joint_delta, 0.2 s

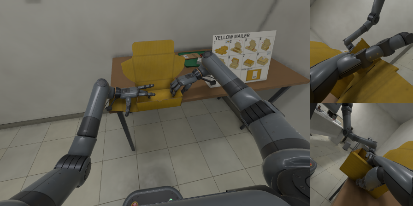R joints 49 43 -28 60 114 -92 -83, 606 -202 774, -6 37 -93, -14 91 38, 18, tips 20 40 124, 26 75 126, 6 74 125, -15 72 121. L joints 31 9 -4 80 80 -80 -74, 600 7 744, 11 -57 -81, 2 82 -57, 96, tips 123 0 32, 33 -138 101, 6 -89 130, -22 -149 91. Torso joints 506. Base. Head -7 49. Camera 122 -9 1259, 66 -8 -75, -12 -99 0

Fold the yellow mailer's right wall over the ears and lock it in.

R505483503467505496481490t500499500i500501500m500501500r500501500 L504500492477490501490486t500500500i500500500m500514499r499499498 T499 B500500500
